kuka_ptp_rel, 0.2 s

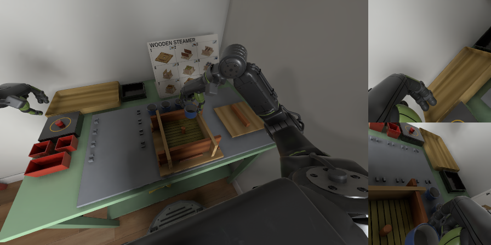R joints 49 43 -25 123 70 -96 10, 429 -168 168, 0 0 -100, 72 70 -1, 31, tips 15 15 124, 16 77 125, 6 45 63, -10 43 56, -22 42 51. L joints 48 53 -22 100 48 -71 10, 592 359 194, 32 8 -94, -93 19 -30, 32, tips 15 -23 125, 24 -71 125, 6 -70 125, -10 -40 66, -22 -39 60. Torso joints 377. Base. Head -19 51. Camera 95 -25 520, 60 -21 -77, -33 -94 0

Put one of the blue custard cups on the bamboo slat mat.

R: GRIP(15.6)
R: SET_thumb({thumb_x -0.1, thumb_y -1.0, thumb_z 0.9})
R: SET_index({index_x -0.9, index_y 1.0, index_z 0.0})
L: GRIP(32.3)
